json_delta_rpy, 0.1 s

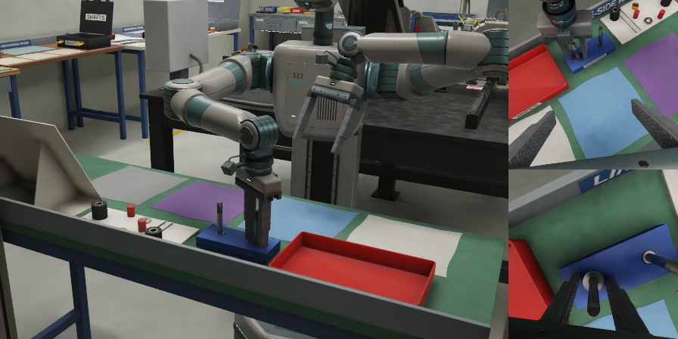R 697 0 41, 0 0 -100, -64 -77 1, 46. L 483 87 226, 38 -24 -89, -53 -85 0, 128. Base. Camera 1837 370 645, -89 -30 -34, -32 95 1

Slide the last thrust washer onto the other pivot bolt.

{"right": {"position": {"x": 0.0, "y": 0.0, "z": 4.0}}}
